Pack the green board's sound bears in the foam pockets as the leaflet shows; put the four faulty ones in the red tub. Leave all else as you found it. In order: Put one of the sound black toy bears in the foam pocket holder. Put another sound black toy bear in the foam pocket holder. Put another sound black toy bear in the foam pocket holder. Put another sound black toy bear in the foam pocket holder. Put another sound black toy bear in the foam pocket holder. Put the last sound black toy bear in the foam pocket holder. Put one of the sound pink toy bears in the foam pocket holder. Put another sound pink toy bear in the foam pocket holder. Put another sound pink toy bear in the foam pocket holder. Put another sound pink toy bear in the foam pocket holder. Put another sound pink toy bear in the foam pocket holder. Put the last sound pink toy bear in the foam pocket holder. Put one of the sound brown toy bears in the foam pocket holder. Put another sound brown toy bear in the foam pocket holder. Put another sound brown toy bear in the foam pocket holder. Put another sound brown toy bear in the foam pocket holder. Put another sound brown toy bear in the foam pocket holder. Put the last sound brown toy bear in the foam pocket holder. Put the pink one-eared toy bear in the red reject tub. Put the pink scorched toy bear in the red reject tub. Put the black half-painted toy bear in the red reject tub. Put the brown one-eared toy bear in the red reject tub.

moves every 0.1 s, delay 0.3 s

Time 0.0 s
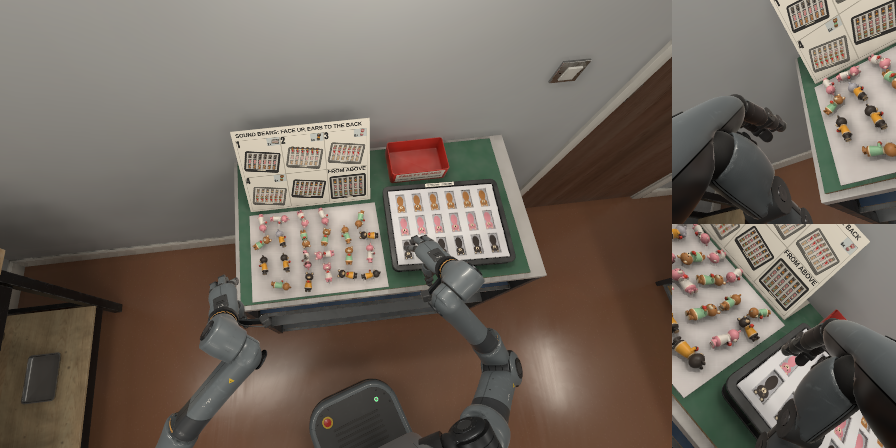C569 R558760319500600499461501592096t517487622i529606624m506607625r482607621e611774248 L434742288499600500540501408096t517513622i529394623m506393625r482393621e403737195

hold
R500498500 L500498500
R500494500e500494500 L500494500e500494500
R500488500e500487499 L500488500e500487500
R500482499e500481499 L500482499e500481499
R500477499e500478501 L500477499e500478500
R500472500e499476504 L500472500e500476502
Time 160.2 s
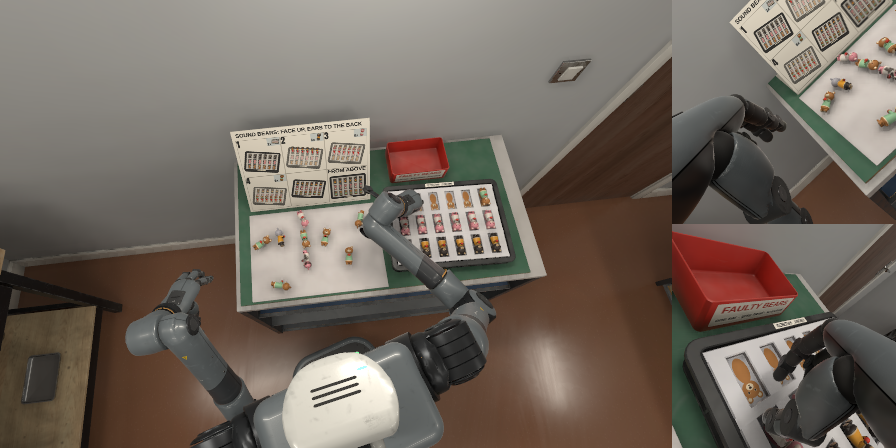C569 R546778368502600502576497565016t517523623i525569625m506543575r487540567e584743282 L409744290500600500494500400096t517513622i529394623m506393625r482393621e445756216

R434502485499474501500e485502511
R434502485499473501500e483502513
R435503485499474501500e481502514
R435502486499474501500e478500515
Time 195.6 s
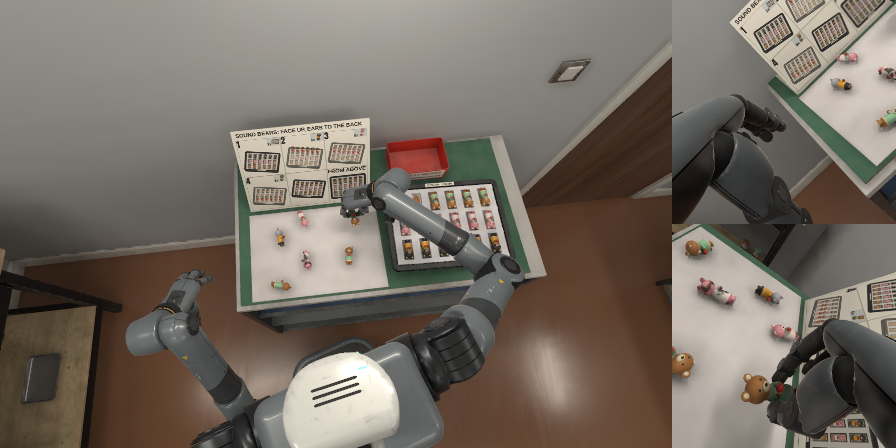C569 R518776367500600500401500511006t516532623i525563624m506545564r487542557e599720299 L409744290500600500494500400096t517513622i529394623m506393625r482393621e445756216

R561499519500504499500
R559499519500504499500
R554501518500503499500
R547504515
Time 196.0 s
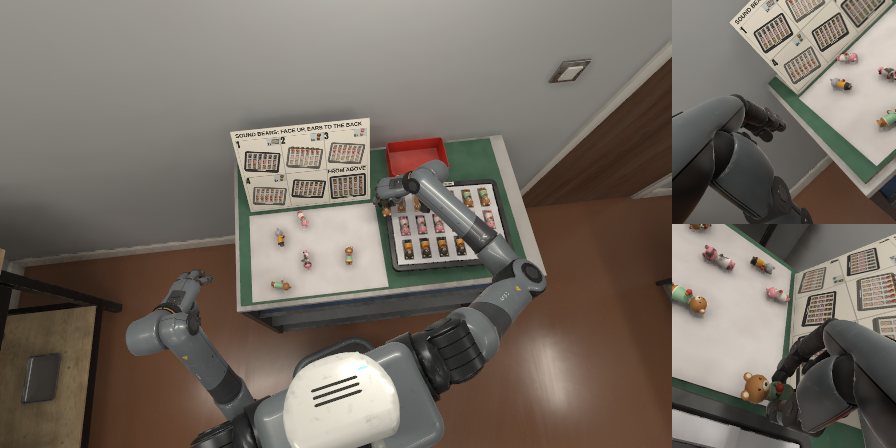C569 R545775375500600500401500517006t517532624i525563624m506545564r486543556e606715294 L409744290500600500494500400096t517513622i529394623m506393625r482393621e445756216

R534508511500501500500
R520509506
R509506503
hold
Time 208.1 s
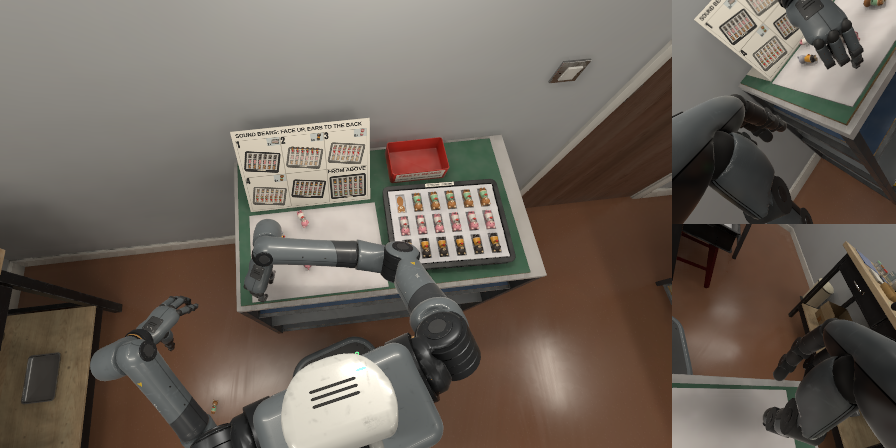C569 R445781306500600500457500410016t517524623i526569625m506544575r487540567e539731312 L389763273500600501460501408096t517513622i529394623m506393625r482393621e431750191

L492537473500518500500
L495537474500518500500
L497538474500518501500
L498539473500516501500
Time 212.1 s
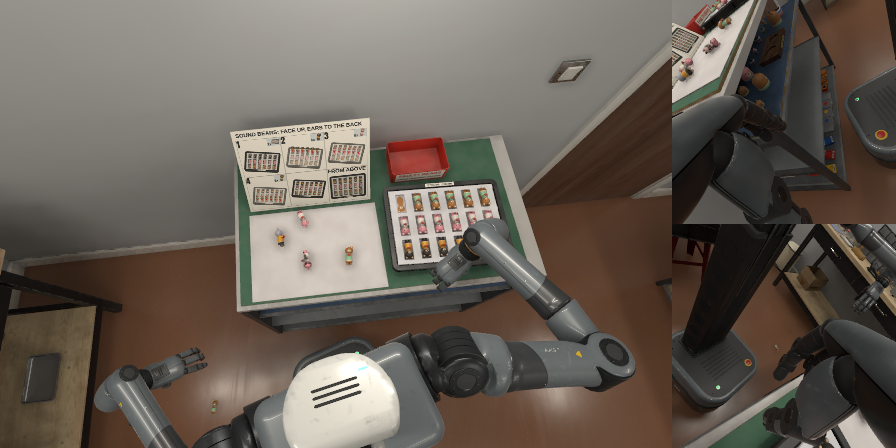C569 R579771310500600500422500438016t517524623i526569625m506544575r487540567e625692252 L382803245500600500416500445096t517513622i529394623m506393625r482393621e426744179

Lm500515500r501508501
Lm500547486r503537497
Li500501500m500555466r505562472
Lm500541455r504554453
Lm500517466r501526453
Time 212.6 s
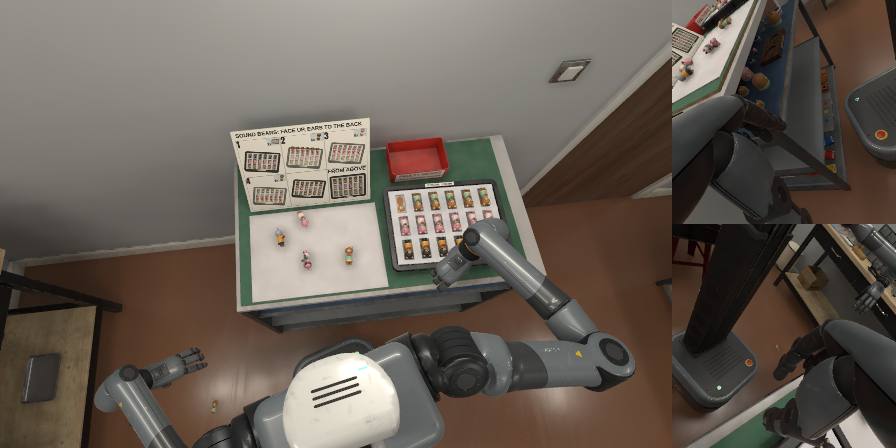C569 R579771310500600500422500438016t517524623i526569625m506544575r487540567e625692252 L382803245500600500416500445096t517513622i529394623m506404625r483399622e426744179

hold
Lm500501494
Lr500500497
R503500499 L496499497500498500500t500495502i499510502r500500498
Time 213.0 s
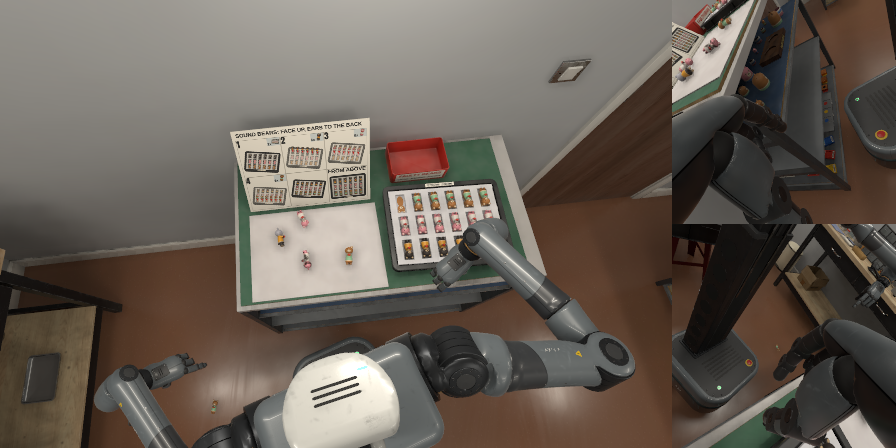C569 R579771310500600500422500438016t517524623i526569625m506544575r487540567e625692252 L382803245500600500416500445071t517513622i529395624m506455578r487460573e426744179

R507500498e499506493 L488499491500495500500t500489502i499516502
R515500496500502500500e497513485 L482499487500490500500i499515501
R524500494500503500500e495519476 L481499486500485500500t500489500i499511499
R533500491500506500500e493518472 L484498488500482500500t500489500i499510500
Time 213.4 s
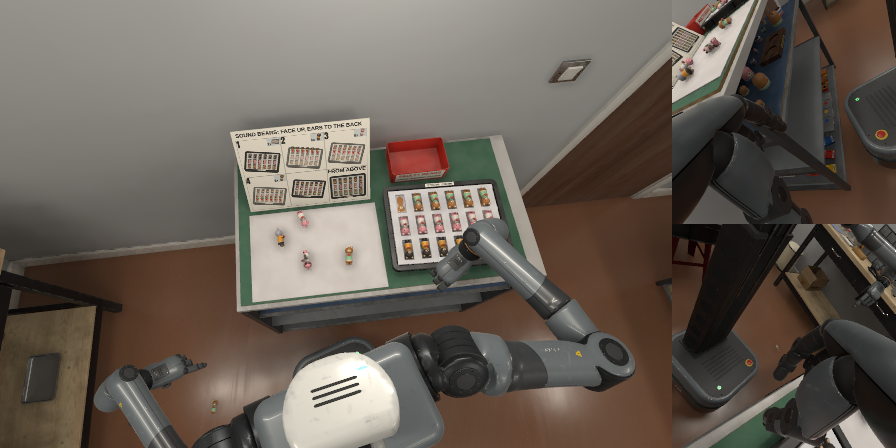C569 R580771309500600500422500438016t517524623i526569625m506544575r487540567e625693250 L380803244500600500418500443065t517510623i528401625m506456575r487460567e426743179

R539501489500509500500e493511471 L487499490500481500500t500490500i499512500
R542502488500511500500e491512471 L489499492500480501500t500489500i499512500
R541503487500512499500e491510474 L490499493499480501500t500490500i499511500
R539505485500513499500e492505477 L490499493500481500500t500491500i500505500
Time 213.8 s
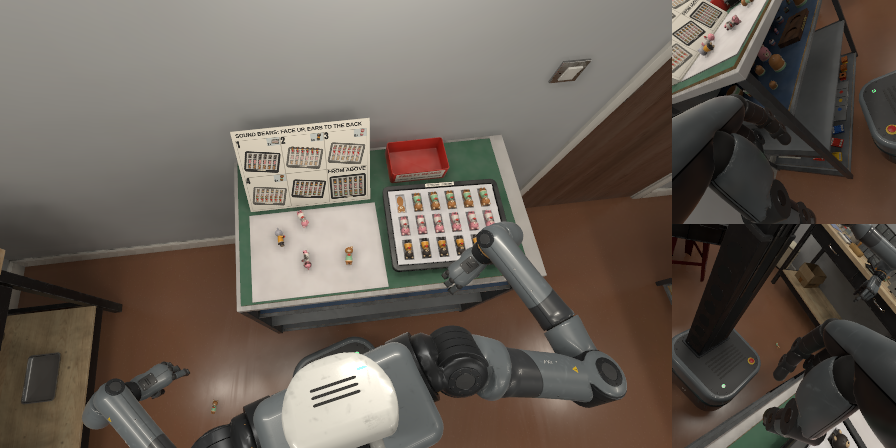C569 R591771306500600500418500443016t517524623i526569625m506544575r487540567e622700239 L373802239501600500432501426042t517495624i527418625m506456575r487460567e428744178

R538508483500513499500 L489499493500481500500t500492500i500503500
R536512481500513500500e491507482 L490500492500481500500t500492500e515505502
R534515479499513500500e487515481 L491500492500481501500t500494499i499511498m500500499r500500499
R531519477499513500500e487514483 L491499492500480501500t500499500i500501500m500500501r500499500
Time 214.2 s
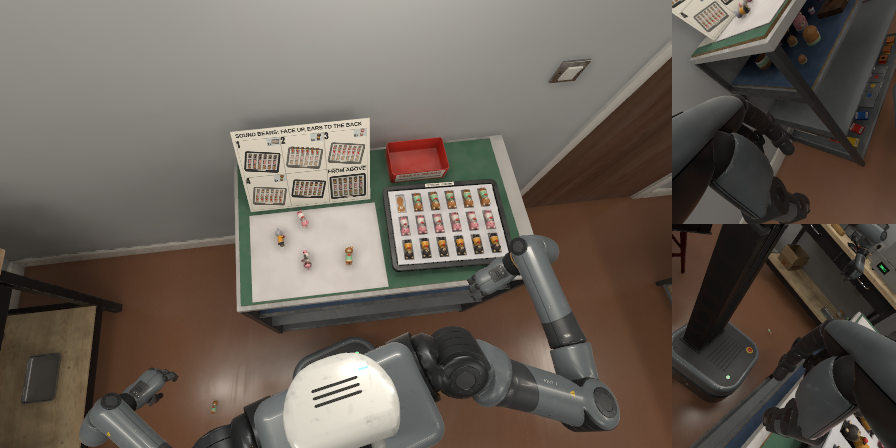C569 R608773300500600500408500460016t517524623i526569625m506544575r487540567e619703229 L369802236501600500457500410025t517484624i526429625m506456575r487460567e433745177

R528522476500512499500 L490499492500480501500t500496499i500502499m500500501
R524523474500512499500 L490499492500481500500t500499500i501495501r500500501
R521524474500511499500 L490500492500481500500
R517523477500509499500 L491500491500481500500e512501498
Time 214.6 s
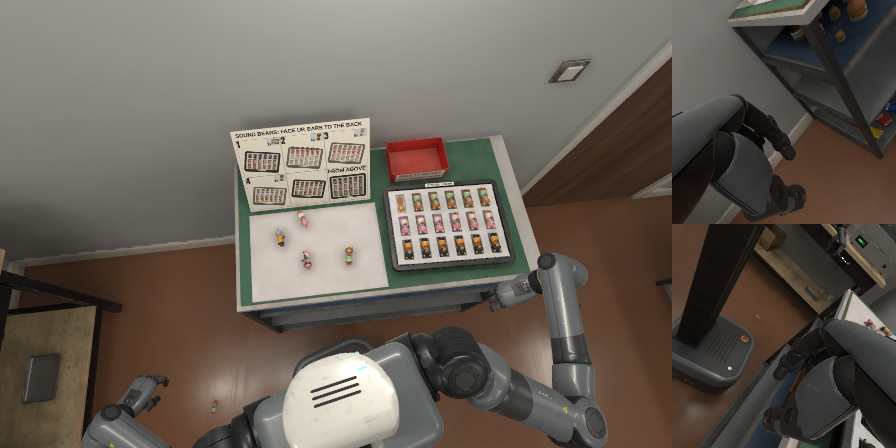C569 R622780291499600500402499478016t517524623i526569625m506544575r487540567e614708222 L364801232500600500485500401016t517478624i525434624m506456575r487460566e440747177

R515520481500506500500 L492500491499480500500e510497491
R511515485 L492499491499480500500e509495488
R508510490 L492499491500481501500e509494489
R504505494500500499500 L493500490500481501500e509494490
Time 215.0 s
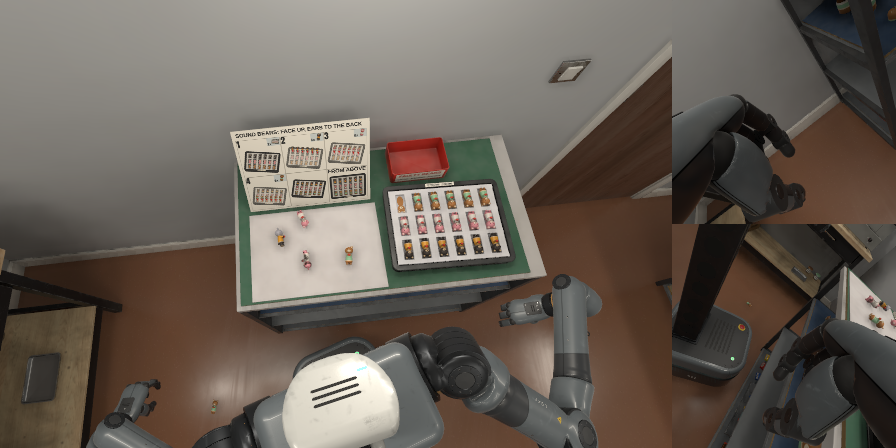C569 R631790280500600500400500493016t517524623i526569625m506544575r487540567e611711218 L360801229501600500513500401017t517476623i526431625m506456575r487460567e444747176

L492500490500481501500e509495490
L493500490500481500500e508496492
L494500489500481500500e508494490
L494500489500480500500e507493489
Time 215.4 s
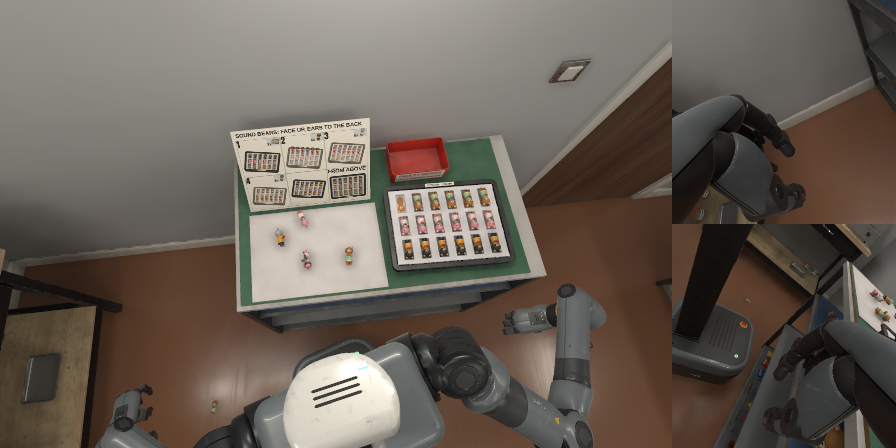C569 R634794276500600500400500494016t517524623i526569625m506544575r487540567e610711217 L357801225500600500542500409017t517476623i526431625m506456575r487460567e448744172

L494500489500480501500e508496494
L495500489500481501500e508497496
L496501490500481500500e507496496
L496500488500481500500e506496495
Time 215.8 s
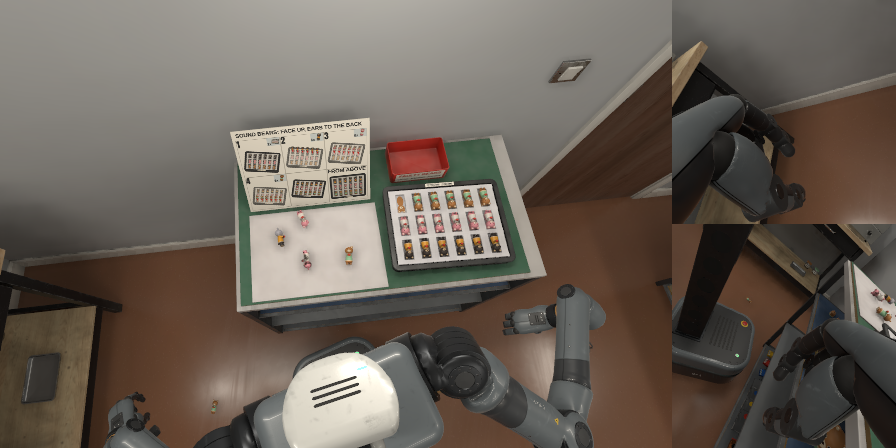C569 R634794276500600500400500494016t517524623i526569625m506544575r487540567e610711217 L354801220501600500566499425017t517476623i526431625m506456575r487460567e451742168

L497501488500481500500e506497496
L497501488500480500500e505498497
L498501488499480500500e505498498
L498500488499481501500e505498498
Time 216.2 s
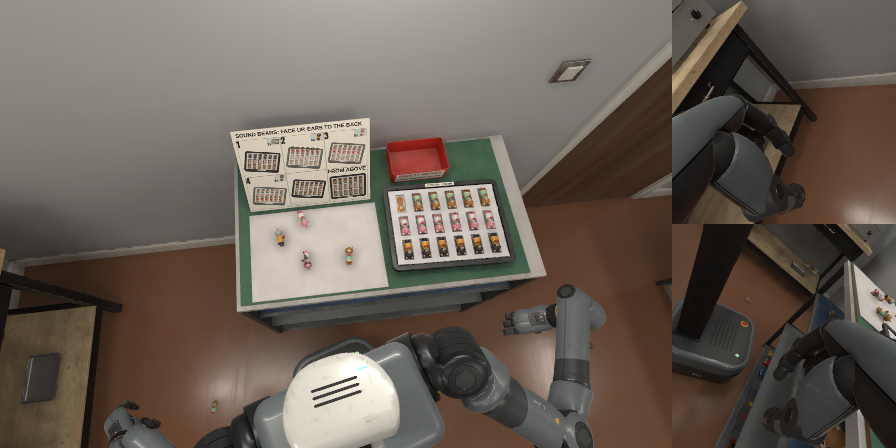C569 R634794276500600500400500494016t517524623i526569625m506544575r487540567e610711217 L352801215500600500585500447017t517476623i526431625m506456575r487460567e454741166

L499501488500481501500e504499498
L500501487500480500500e503499498
R500500500 L501501486500480500500e502498498
L502501485500481500500e501496496
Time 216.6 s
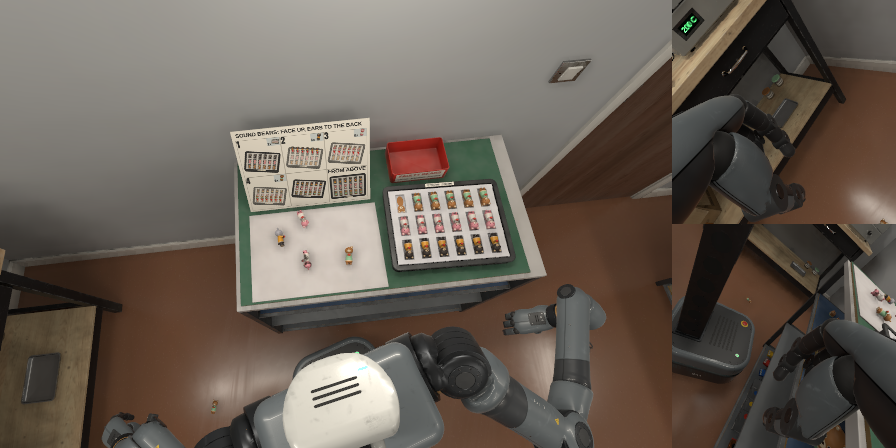C569 R634794276500600500400500494016t517524623i526569625m506544575r487540567e610711217 L351801210500600500596500473017t517476623i526431625m506456575r487460567e455740165

L503502481500481500500e501494493
L505502479500484500500e501491490
L506502479500489500500e504491490
L505501484500494500500e505494494
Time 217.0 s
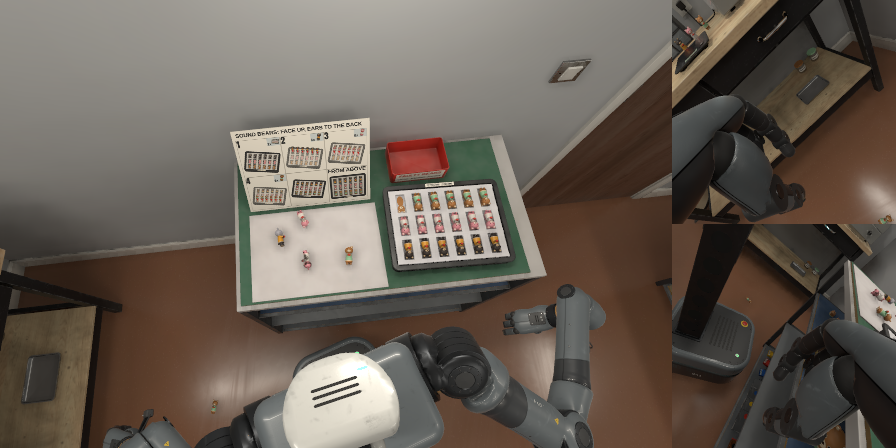C569 R634794276500600500400500494016t517524623i526569625m506544575r487540567e610711217 L352802203500600500600500502017t517476623i526431625m506456575r487460567e456738163

hold
hold
hold
hold
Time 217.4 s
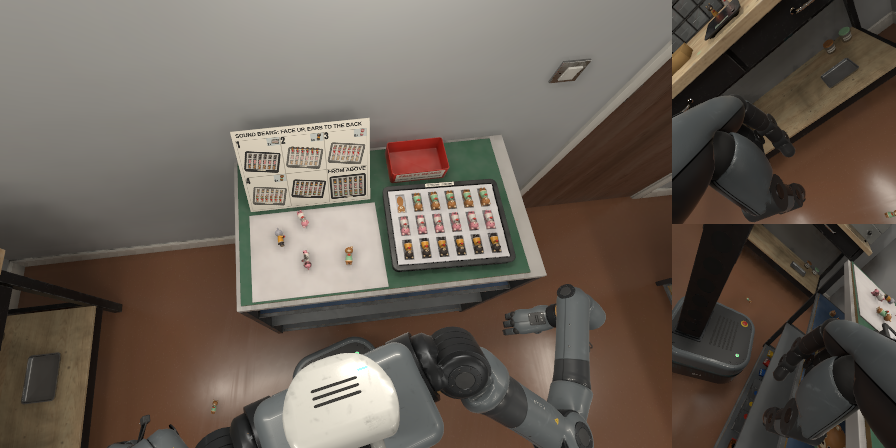C569 R634794276500600500400500494016t517524623i526569625m506544575r487540567e610711217 L354803196500600500599500517017t517476623i526431625m506456575r487460567e458735161

R500501500 L500501500
R500503500e500503500 L500503499e500504500
R500507500e500506500 L500507500e500507500
R500510500e500510500 L500510500e500511500
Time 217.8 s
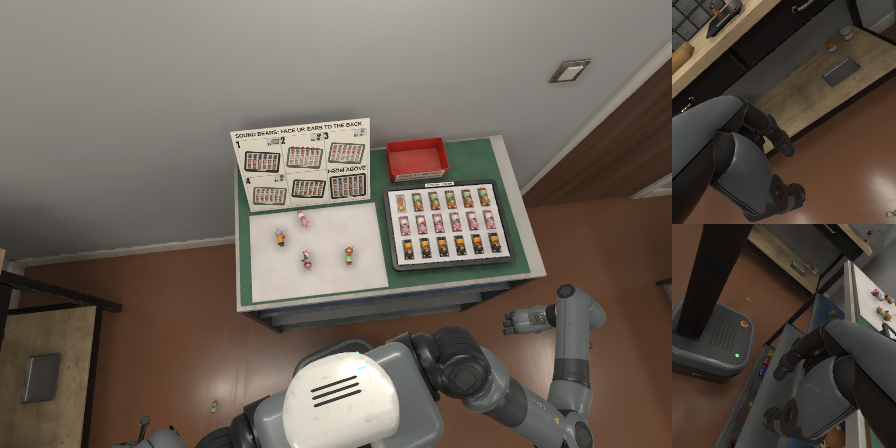C569 R634794276500600500400500494016t517524623i526569625m506544575r487540567e610711217 L354803196500600500599500517017t517476623i526431625m506456575r487460567e458736161

R500513500e500514500 L500513500e500514500
R500517500e500517500 L500517500e500518500
R500520500e500520500 L500520500e500520500
R500523500e500522501 L500523500e500522501
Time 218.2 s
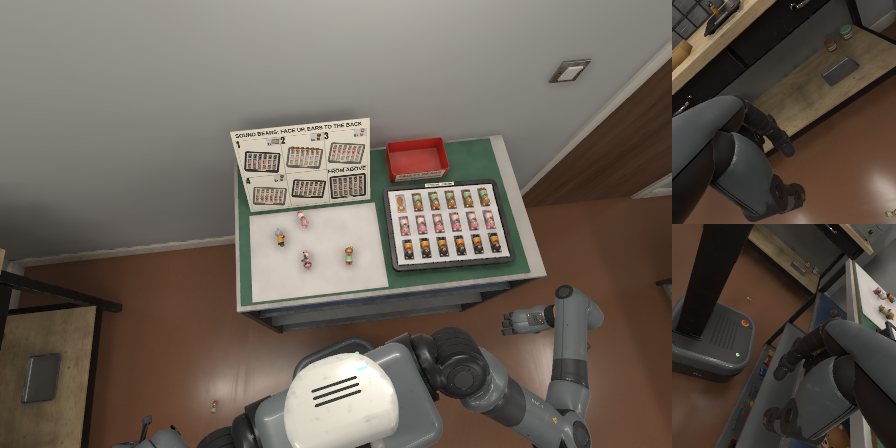C569 R634798276500600500400500494016t517524623i526569625m506544575r487540567e610715217 L354806196500600500599500517017t517476623i526431625m506456575r487460567e458740161

R500525500e500523502 L500526500e500523502
R500524500e500523501 L500525500e499522501
R500522500e500522500 L500522501e499521500
R500522500e500522500 L500522500e500522501
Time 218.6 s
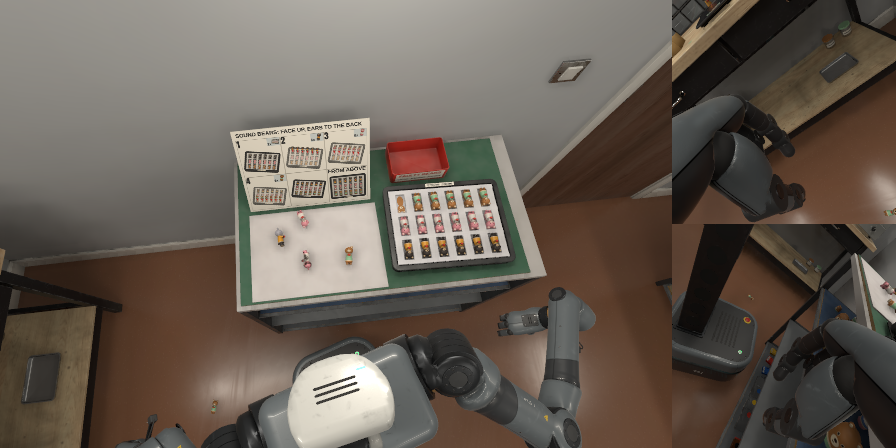C569 R634807276500600500400500494016t517524623i526569625m506544575r487540567e610725218 L354815196500600500599500517017t517476623i526431625m506456575r487460567e458749161

R500522500e500522500 L500522500e500522501
R500521500e500521500 L500521500e500521500
R500519500e500520500 L500519500e499520499
R500520500e500520500 L500520500e500521500
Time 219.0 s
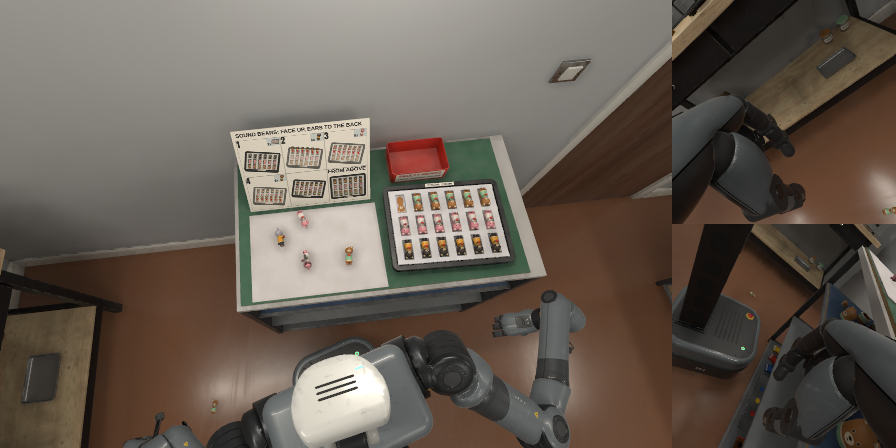C569 R634817276500600500400500494016t517524623i526569625m506544575r487540567e610734218 L354826196500600500599500517017t517476623i526431625m506456575r487460567e458759161

R500520500e500520500 L500520500e500521500
R500521500e500521500 L500521500e500521500
R500521500e500521500 L500520500e499521500
R500522500e500522500 L500522500e499522501
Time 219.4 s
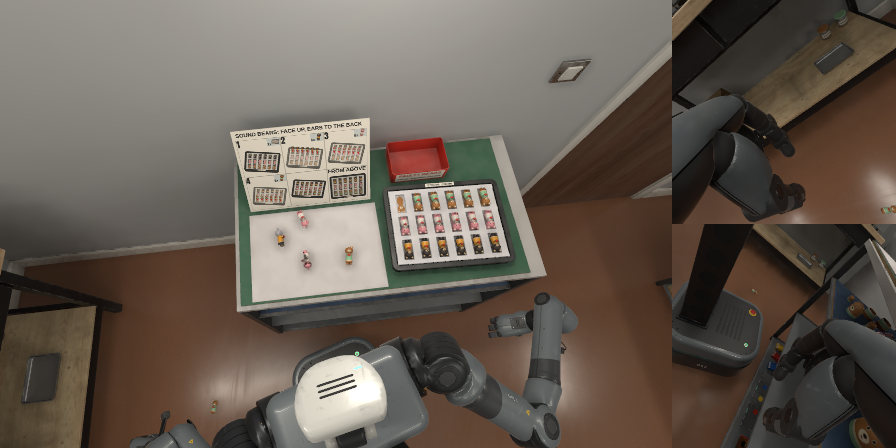C569 R634826276500600500400500494016t517524623i526569625m506544575r487540567e610743218 L354835196500600500599500517017t517476623i526431625m506456575r487460567e458767161

R500521500e500521500 L500521500e499521500
R500520500e500521500 L500520500e499521500
R500519500e500520499 L500519500e500521500
R500521500e500521500 L500522500e500522501
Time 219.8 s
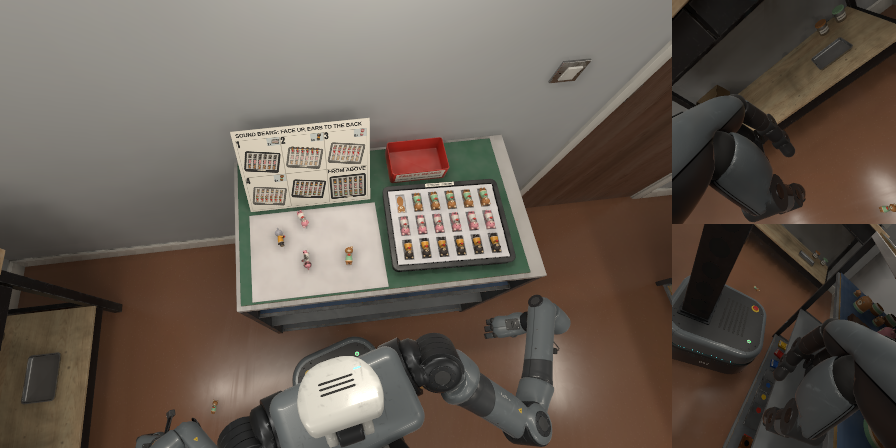C569 R634835276500600500400500494016t517524623i526569625m506544575r487540567e610752218 L354844196500600500599500517017t517476623i526431625m506456575r487460567e458777161

R500521500e500521500 L500522500e499521500
R500521500e500521500 L500520500e499521500
R500521500e500521500 L500521500e500521500
R500521500e500521500 L500521500e500521500
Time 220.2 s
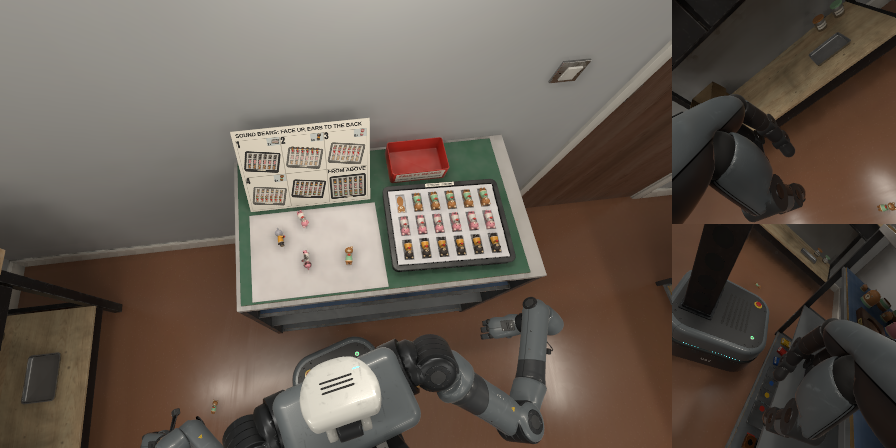C569 R634844276500600500400500494016t517524623i526569625m506544575r487540567e610761218 L354853196500600500599500517017t517476623i526431625m506456575r487460567e458786161

R500521500e500521500 L500521500e499521500
R500520500e500521500 L500520500e499521500
R500521500e500521500 L500521500e500521500
R500521500e500521500 L500521500e500521501
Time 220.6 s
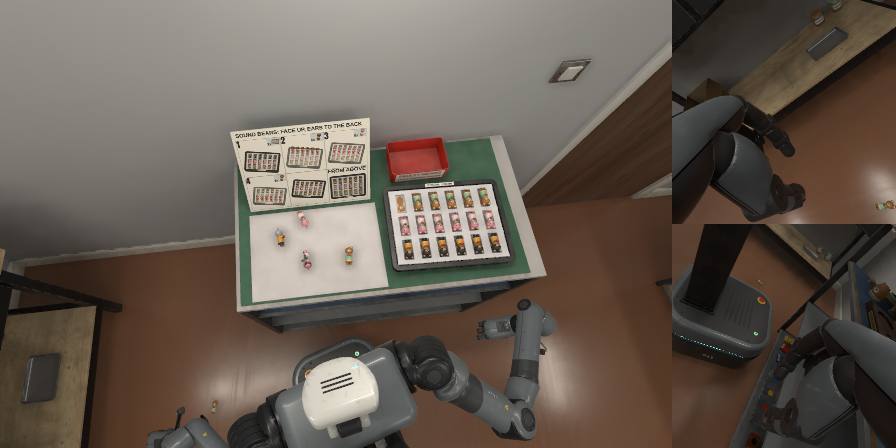C569 R634853276500600500400500494016t517524623i526569625m506544575r487540567e610770218 L354862196500600500599500517017t517476623i526431625m506456575r487460567e458795161

R500521500e500521500 L500521500e500521501
R500521500e500521500 L500521500e499521500
R500520500e500521500 L500520500e499521500
R500520500e500520500 L500520500e499521500
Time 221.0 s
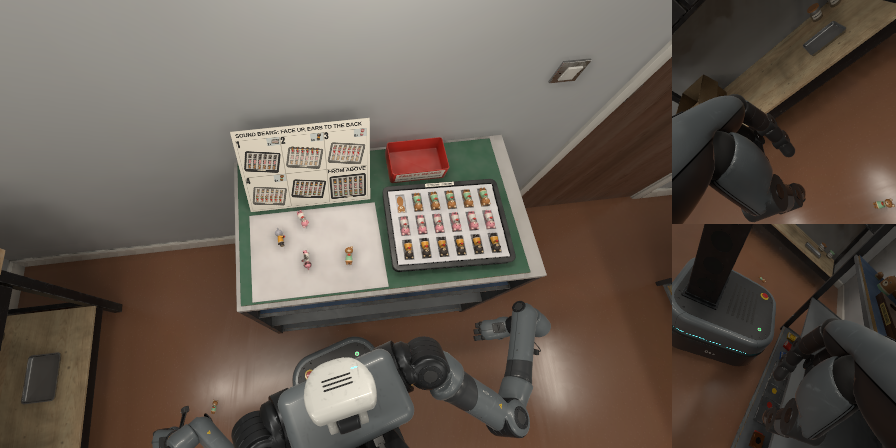C569 R634862276500600500400500494016t517524623i526569625m506544575r487540567e610779218 L354871196500600500599500517017t517476623i526431625m506456575r487460567e458804161

R500520499e500520500 L500520500e499521500
R500521500e500521500 L500522500e499521500
R500521500e500521500 L500521500e500521500
R500521500e500521500 L500520500e500521500
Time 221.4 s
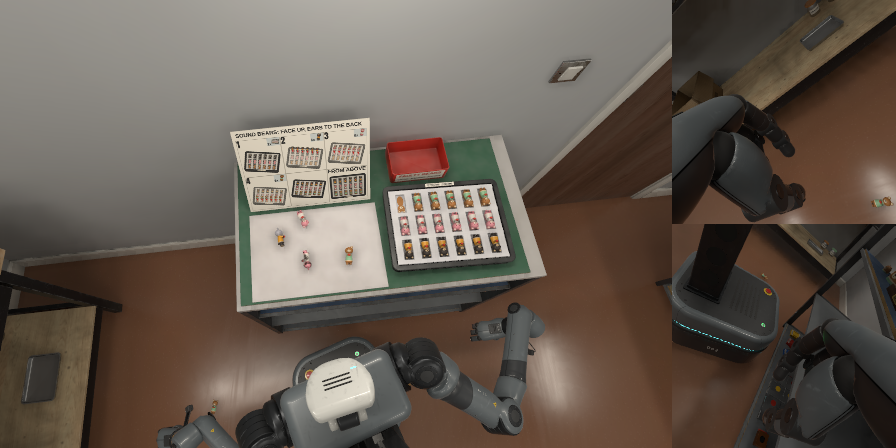C569 R634871276500600500400500494016t517524623i526569625m506544575r487540567e610788218 L354880196500600500599500517017t517476623i526431625m506456575r487460567e458813161

R500520500e500520500 L500519500e500521500
R500518500e500519499 L500518500e500520499
R500514500e500518498 L500515500e499519498
R500511500e500514499 L500512500e499515498
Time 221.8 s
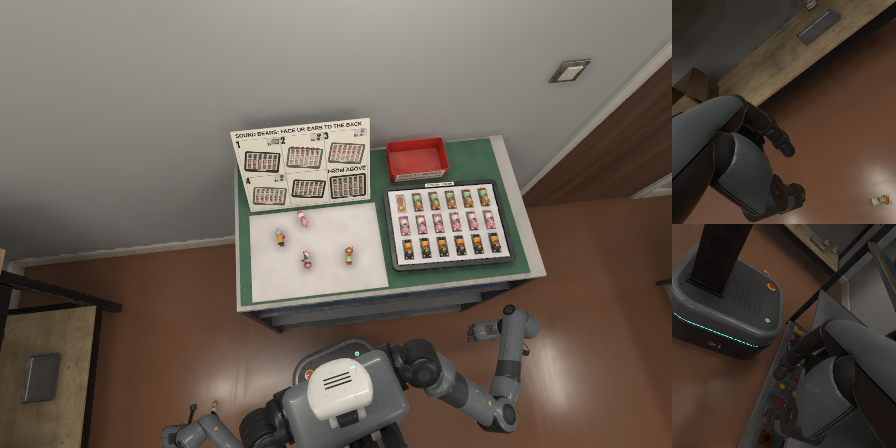C569 R634880276500600500400500494016t517524623i526569625m506544575r487540567e610797218 L354889196500600500599500517017t517476623i526431625m506456575r487460567e458822161

R500508500e500509500 L500508500e499509500
R500505500 L500505500e500504501
Le500502501
hold
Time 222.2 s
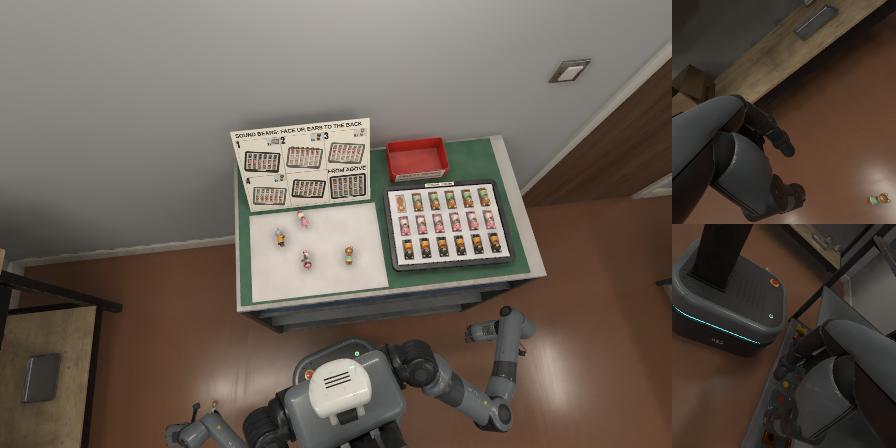C569 R634886276500600500400500494016t517524623i526569625m506544575r487540567e610803217 L354894196500600500599500517017t517476623i526431625m506456575r487460567e458828160

hold
L500500500
hold
R500501500 L500501500
R500503500 L500504500
R500507500e500507500 L500507500e499507500
R499511500e500511500 L500510500e499512499
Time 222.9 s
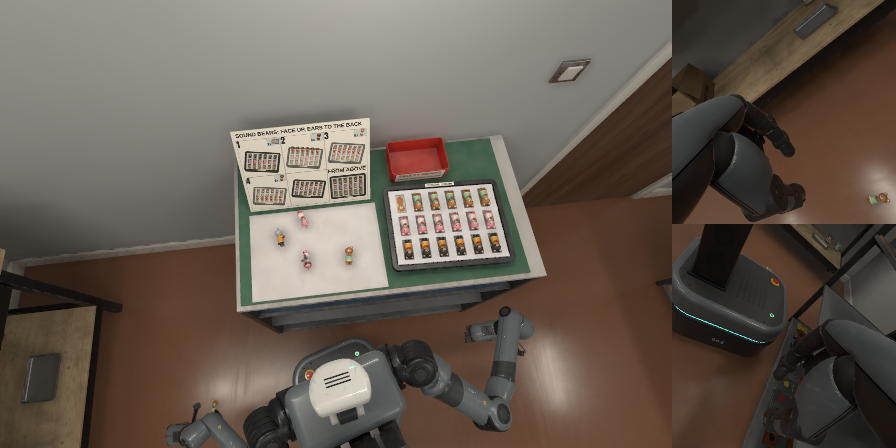C569 R634886276500600500400500494016t517524623i526569625m506544575r487540567e610803217 L354895196500600500599500517017t517476623i526431625m506456575r487460567e458828161

R500514500e500515500 L500514500e500515499
R500516500e500517500 L500517500e500517500
R500520500e500520500 L500520500e500520500
R500523500e500522501 L500523500e500522501
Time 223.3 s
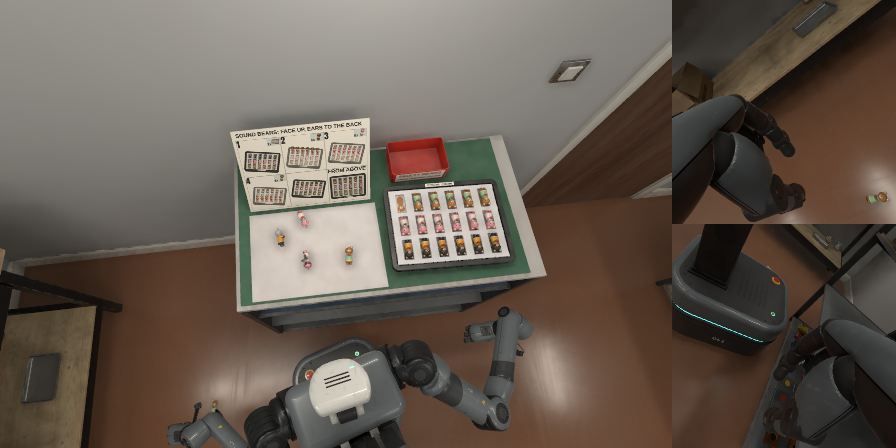C569 R634890276500600500400500494016t517524623i526569625m506544575r487540567e610808217 L354899196500600500599500517017t517476623i526431625m506456575r487460567e458832161

R500526500e500523502 L500526500e500523502
R500525500e500523502 L500525500e500522502
R500521500e500521501 L500521500e500521501
R500519500e500520500 L500519500e500520500
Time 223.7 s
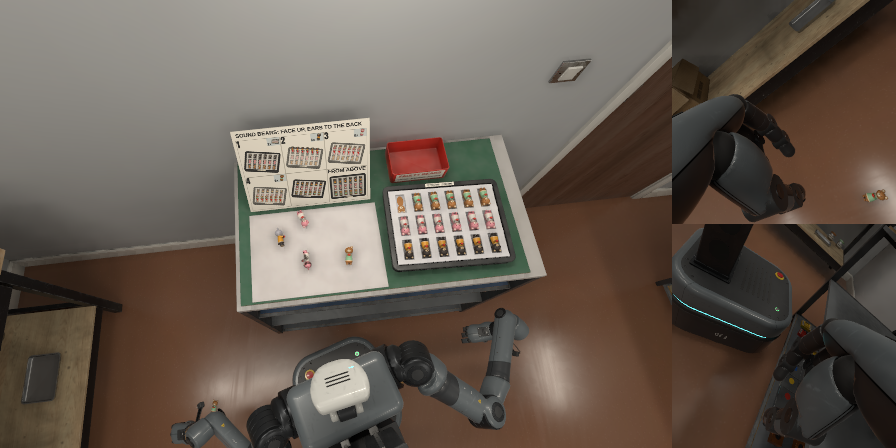C569 R634899276500600500400500494016t517524623i526569625m506544575r487540567e610817218 L354908196500600500599500517017t517476623i526431625m506456575r487460567e458842161

R500519500e500520500 L500520500e499520500
R500520500e500520500 L500521500e499520500
R500520500e500520500 L500520500e499520500
R500521500e500520500 L500520500e500521500
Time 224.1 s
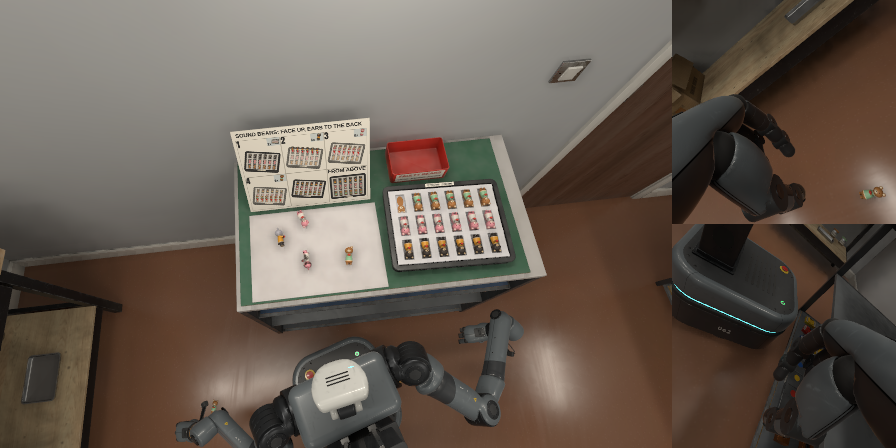C569 R634909276500600500400500494016t517524623i526569625m506544575r487540567e610826218 L354917196500600500599500517017t517476623i526431625m506456575r487460567e458850161

R500522500e500521500 L500521500e500522500
R500521500e500521500 L500521500e499522500
R500521500e500522500 L500521500e499522500
R500522500e500522500 L500522500e499522501
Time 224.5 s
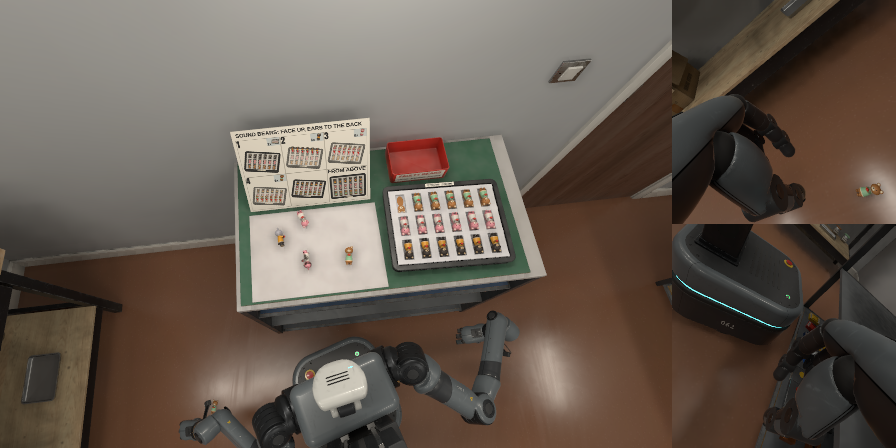C569 R634918276500600500400500494016t517524623i526569625m506544575r487540567e610835218 L354926196500600500599500517017t517476623i526431625m506456575r487460567e458859161

R500522500e500522500 L500522500e500522501
R500520500e500521500 L500521500e499521500
R500519500e500521500 L500520500e499521499
R500521500e500521500 L500521500e499521500
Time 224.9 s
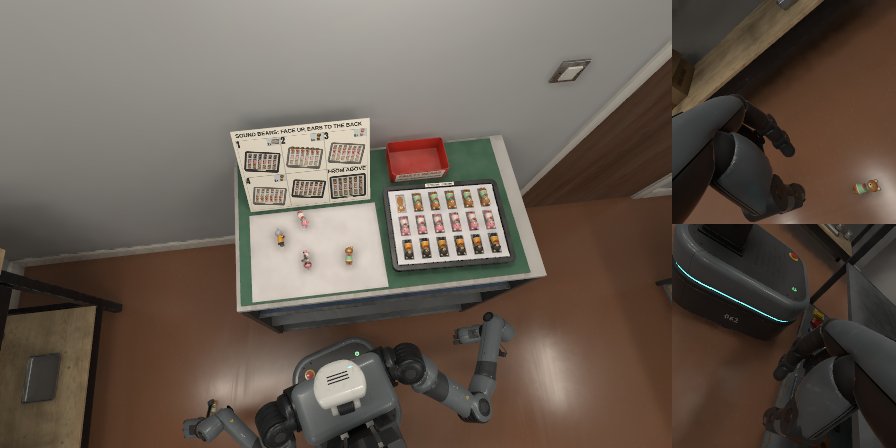C569 R634927276500600500400500494016t517524623i526569625m506544575r487540567e610844218 L354936196500600500599500517017t517476623i526431625m506456575r487460567e458869161

R500522500e500521500 L500521500e500521501
R500521500e500520500 L500520500e500521501
R500520500e500520500 L500520500e500521500
R500521500e500521500 L500521500e499521500
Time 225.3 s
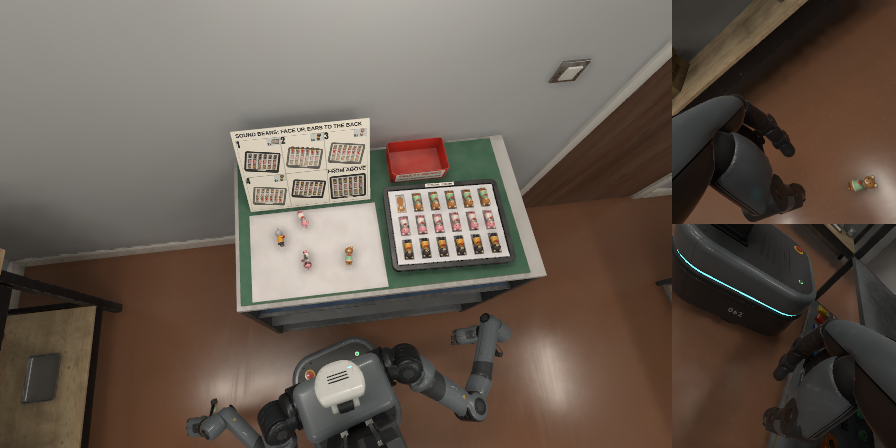C569 R634936276500600500400500494016t517524623i526569625m506544575r487540567e610853218 L354945196500600500599500517017t517476623i526431625m506456575r487460567e458878161

R500520500e500521500 L500521500e499521500
R500521500e500521500 L500521500e499521500
R500522500e500521500 L500522500e500521500
R500520500e500521500 L500520500e500521500
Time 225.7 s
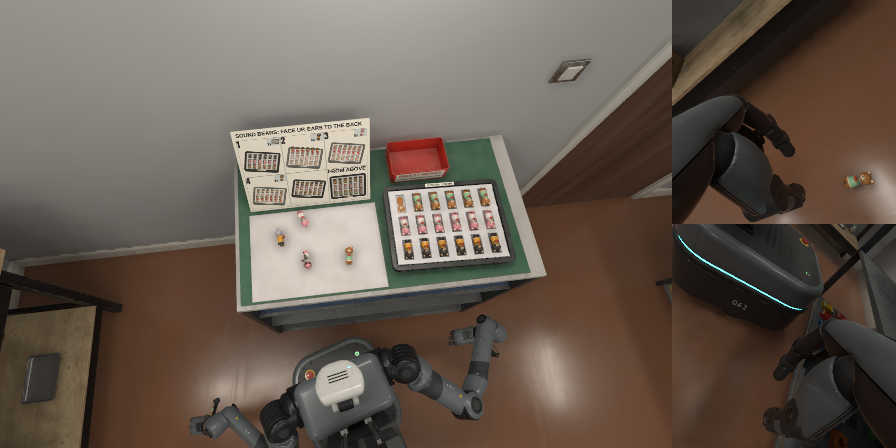C569 R634945276500600500400500494016t517524623i526569625m506544575r487540567e610862218 L354954196500600500599500517017t517476623i526431625m506456575r487460567e458887161

R500520500e500521500 L500520500e500521500
R500520500e500521500 L500520500e500521500
R500522500e500521500 L500522500e499521500
R500522500e500521500 L500522500e499521500
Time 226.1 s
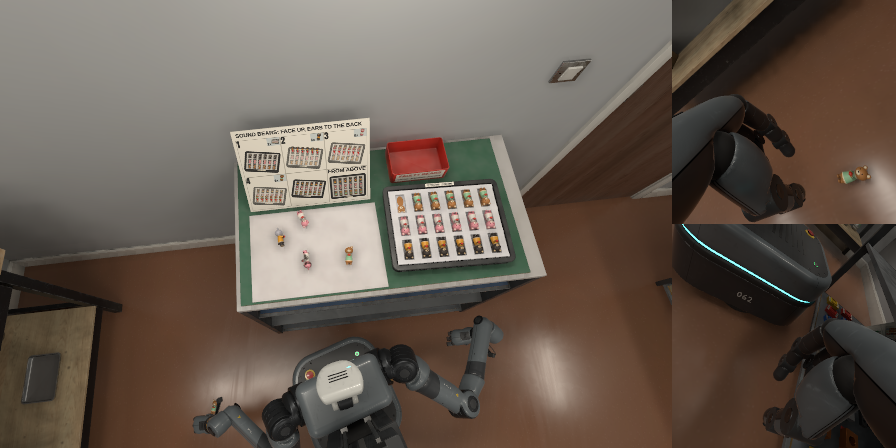C569 R634954276500600500400500494016t517524623i526569625m506544575r487540567e610871218 L354962196500600500599500517017t517476623i526431625m506456575r487460567e458896161

R500521500e500521500 L500521500e500521501
R500520500e500520500 L500520500e500521501
R500520500e500520500 L500520500e500521500
R500520500e500521500 L500521500e499521500
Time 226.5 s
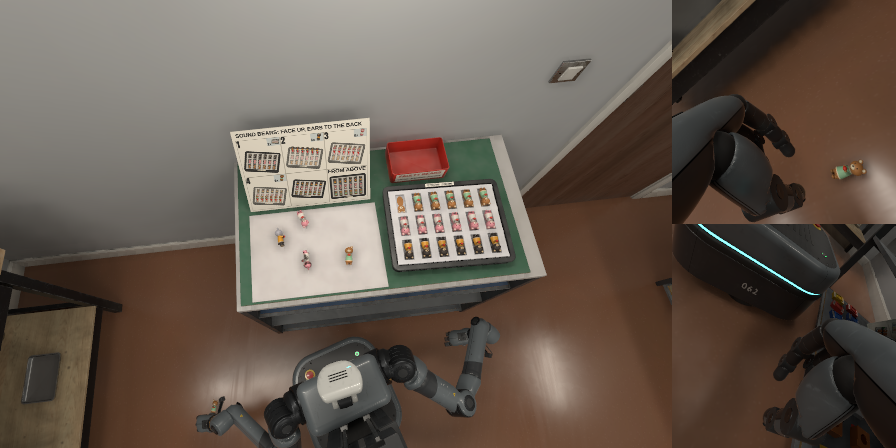C569 R634963276500600500400500494016t517524623i526569625m506544575r487540567e610880218 L354972196500600500599500517017t517476623i526431625m506456575r487460567e458905161

R500520500e500521500 L500520500e499521500
R500519500e500520499 L500519500e500520499
R500516500e500519498 L500516500e500519498
R500512500e500515498 L500512500e500516498
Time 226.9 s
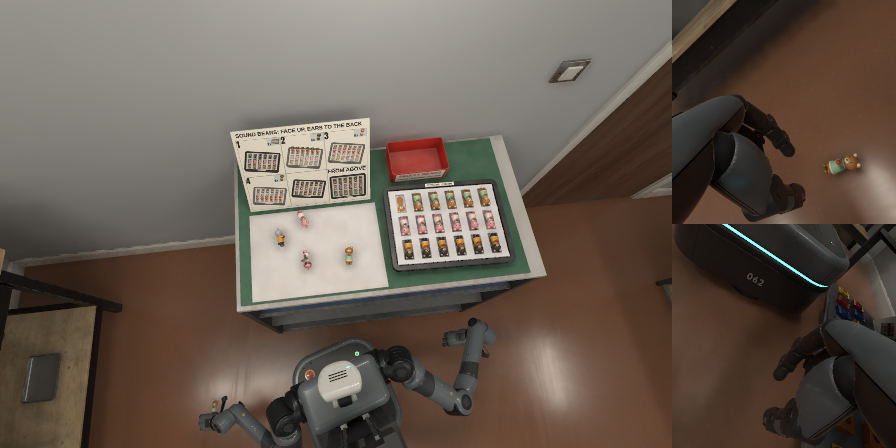C569 R634972276500600500400500494016t517524623i526569625m506544575r487540567e610889218 L354981196500600500599500517017t517476623i526431625m506456575r487460567e458914161

R500508500e500510499 L500508500e500511499
R500505500 L500505500e499505500
hold
hold
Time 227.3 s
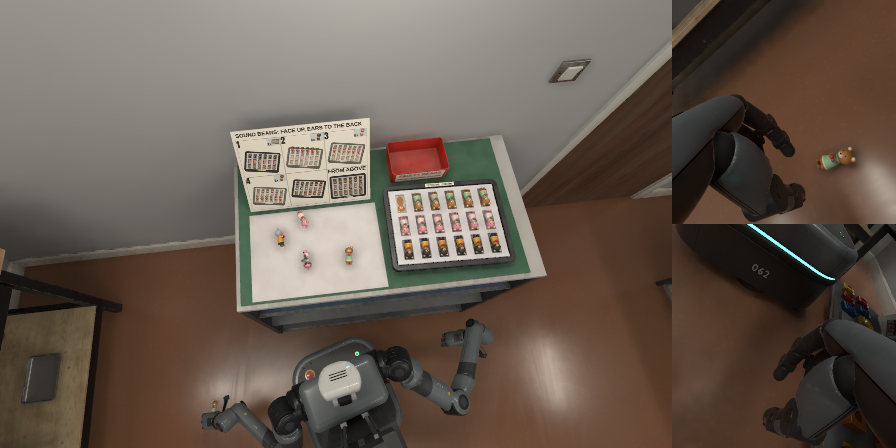C569 R634978276500600500400500494016t517524623i526569625m506544575r487540567e610895217 L354987196500600500599500517017t517476623i526431625m506456575r487460567e458920161

hold
L495509497
L489518493
L482529490500501500500
